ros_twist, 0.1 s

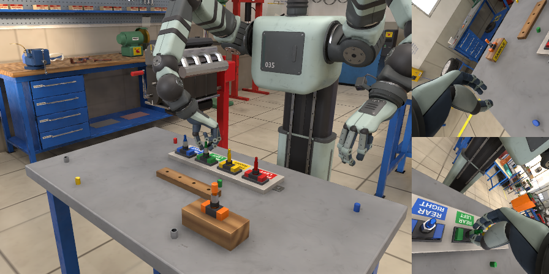R 411 -61 63, 0 0 -100, -82 57 0, 10, tips 13 28 104, 20 50 105, 5 51 105, -8 34 55. L 433 349 152, -1 0 -100, -97 26 1, 22, tips 12 -22 105, 20 -56 105, 5 -56 105, -9 -34 55. Base. Camera 1074 538 411, -70 -63 -34, -67 74 0

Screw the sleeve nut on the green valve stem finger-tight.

right_twist: {linear: {x: -0.004, y: 0.000, z: -0.009}, angular: {x: -0.01, y: 0.01, z: -1.79}}
right_gripper: {position: 0.000}
right_thumb: {thumb_x: -0.006, thumb_y: -0.029, thumb_z: 0.008}
right_index: {index_x: 0.003, index_y: 0.022, index_z: -0.003}
right_middle: {middle_x: 0.004, middle_y: 0.014, middle_z: -0.002}
right_ring: {ring_x: 0.000, ring_y: 0.000, ring_z: 0.000}
left_twist: {linear: {x: 0.000, y: 0.000, z: 0.000}, angular: {x: 0.00, y: 0.00, z: 0.00}}
left_gripper: {position: 0.021}
left_thumb: {thumb_x: 0.000, thumb_y: 0.000, thumb_z: 0.000}
left_index: {index_x: 0.000, index_y: 0.000, index_z: 0.000}
left_middle: {middle_x: 0.000, middle_y: 0.000, middle_z: 0.000}
left_ring: {ring_x: 0.000, ring_y: 0.000, ring_z: 0.000}
cmd_vel: {linear: {x: 0.000, y: 0.000}, angular: {z: 0.00}}
